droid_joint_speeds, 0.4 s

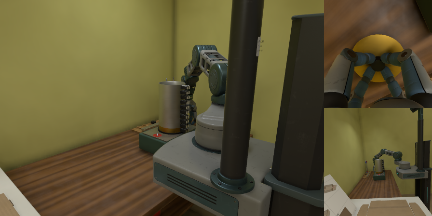R joints 70 -31 67 61 0 52 -46, 509 -469 27, -1 0 -100, 99 14 -1, 24, tips 0 -21 157, 21 0 157, 0 22 157, -21 0 157. Torso joints 578. Base. Camera -235 576 478, 65 -72 -26, -74 -67 0

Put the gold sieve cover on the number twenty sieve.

[0.03, -0.04, -0.33, 0.14, 0.00, 0.18, 0.01, 0.95, 0.000, 0.000, 0.000, 0.000, 0.000, 0.000, 0.000, 0.002, 0.002, 0.000, 0.000, 0.000, 0.000, 0.000, 0.000, 0.000]
